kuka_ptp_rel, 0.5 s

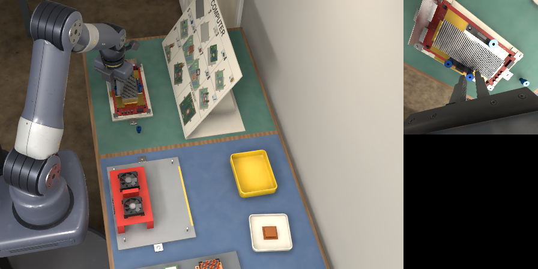R joints -57 39 92 0 50 6, 303 369 878, 0 0 -100, 77 -64 0, 20. Torso joints 484. Base. Camera 236 -845 2269, 17 57 -80, 98 -21 6

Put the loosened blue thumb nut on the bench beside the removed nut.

PTP_REL {A1 0.27, A2 -0.01, A3 0.03, A4 0.06, A5 -0.18, A6 -21.31}
GRIP(9.5)
